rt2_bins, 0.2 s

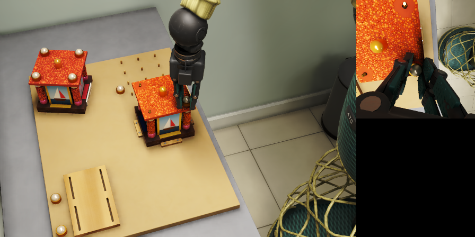R 575 -148 162, 0 1 -100, -97 25 0, 21. Camera 691 693 1077, -7 -64 -76, -99 11 0

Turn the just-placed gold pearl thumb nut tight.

0 128 128 127 128 130 41 219
